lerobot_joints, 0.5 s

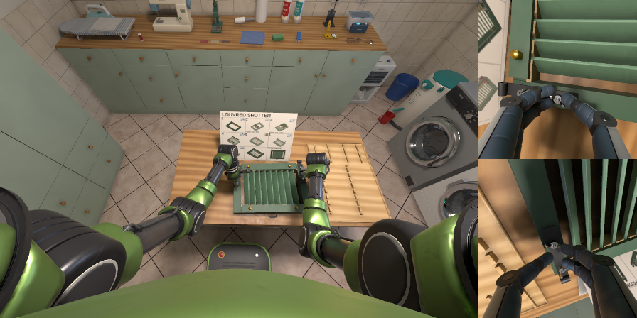R joints 14 6 78 -28 -73 -87, 524 -354 83, 21 18 -96, 12 97 21, 11, tips 0 -15 145, 12 13 147, -12 13 146. L joints -20 18 59 19 -101 17, 508 13 67, 20 -18 -96, -98 -5 -20, 11, tips 0 14 146, 12 -13 147, -12 -14 147. Torso joints 830. Base. Camera 100 0 999, 49 1 -87, 2 -100 0
{"right_j1.pos": 14.5, "right_j2.pos": 6.2, "right_j3.pos": 78.4, "right_j4.pos": -28.0, "right_j5.pos": -73.1, "right_j6.pos": -86.9, "right_grip.pos": 8, "right_thumb_x.pos": 0.0, "right_thumb_y.pos": -14.5, "right_thumb_z.pos": 145.0, "right_index_x.pos": 11.5, "right_index_y.pos": 13.4, "right_index_z.pos": 146.8, "right_middle_x.pos": -11.5, "right_middle_y.pos": 13.1, "right_middle_z.pos": 146.3, "left_j1.pos": -19.8, "left_j2.pos": 18.0, "left_j3.pos": 59.5, "left_j4.pos": 19.2, "left_j5.pos": -100.9, "left_j6.pos": 17.4, "left_grip.pos": 9, "left_thumb_x.pos": 0.0, "left_thumb_y.pos": 14.5, "left_thumb_z.pos": 146.0, "left_index_x.pos": 11.5, "left_index_y.pos": -13.3, "left_index_z.pos": 146.6, "left_middle_x.pos": -11.5, "left_middle_y.pos": -13.7, "left_middle_z.pos": 146.7, "t1.pos": 830.0, "forward.pos": 0.0, "left.pos": 0.0, "turn_left.pos": 0.0}

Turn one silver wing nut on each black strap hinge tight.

{"right_j1.pos": 15.3, "right_j2.pos": 6.2, "right_j3.pos": 75.5, "right_j4.pos": -26.6, "right_j5.pos": -65.6, "right_j6.pos": -95.1, "right_grip.pos": 9, "right_thumb_x.pos": 0.0, "right_thumb_y.pos": -14.6, "right_thumb_z.pos": 145.0, "right_index_x.pos": 11.5, "right_index_y.pos": 14.1, "right_index_z.pos": 147.1, "right_middle_x.pos": -11.5, "right_middle_y.pos": 12.6, "right_middle_z.pos": 146.4, "left_j1.pos": -19.8, "left_j2.pos": 18.0, "left_j3.pos": 59.5, "left_j4.pos": 19.2, "left_j5.pos": -100.9, "left_j6.pos": 17.4, "left_grip.pos": 8, "left_thumb_x.pos": 0.0, "left_thumb_y.pos": 15.0, "left_thumb_z.pos": 145.7, "left_index_x.pos": 11.5, "left_index_y.pos": -13.1, "left_index_z.pos": 146.8, "left_middle_x.pos": -11.5, "left_middle_y.pos": -13.1, "left_middle_z.pos": 146.8, "t1.pos": 830.0, "forward.pos": 0.0, "left.pos": 0.0, "turn_left.pos": 0.0}
